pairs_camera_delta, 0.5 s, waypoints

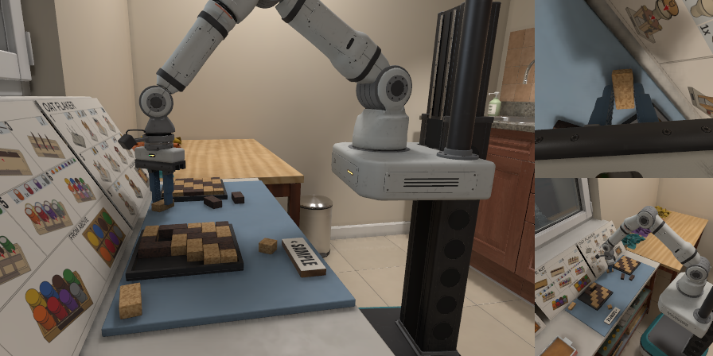R -249 48 824, -1 97 23, -91 -10 41, 25. Camera 278, 1 -97 -23

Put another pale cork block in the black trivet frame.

position x=+1 y=-23 z=-8 rotation rx=+0.0 ry=-0.5 rz=-0.2 grip=-25
